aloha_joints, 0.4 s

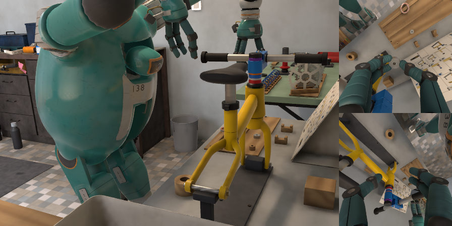R joints 101 54 -47 132 103 -95 -41, 319 -49 391, 16 22 -96, -81 59 0, 58, tips 0 -38 145, 12 37 147, -12 37 147. L joints 125 79 -105 118 -70 75 112, 411 235 308, 0 0 -100, 57 82 0, 15, tips 0 16 144, 12 -15 147, -12 -16 146. Torso joints 463. Base. Camera 743 -920 522, -47 83 -30, 88 47 -6
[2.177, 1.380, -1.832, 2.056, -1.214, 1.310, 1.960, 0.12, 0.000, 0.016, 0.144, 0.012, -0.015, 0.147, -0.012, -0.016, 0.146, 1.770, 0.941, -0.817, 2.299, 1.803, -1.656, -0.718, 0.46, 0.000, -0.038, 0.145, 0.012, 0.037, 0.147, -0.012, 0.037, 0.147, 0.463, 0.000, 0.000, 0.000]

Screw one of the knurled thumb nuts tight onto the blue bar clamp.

[2.355, 1.305, -1.767, 1.921, -1.026, 1.491, 2.312, 0.00, 0.000, -0.003, 0.135, 0.012, 0.002, 0.140, -0.012, 0.000, 0.140, 1.770, 0.942, -0.816, 2.300, 1.803, -1.657, -0.718, 0.46, 0.000, -0.037, 0.145, 0.012, 0.037, 0.147, -0.012, 0.037, 0.147, 0.463, 0.000, 0.000, 0.000]
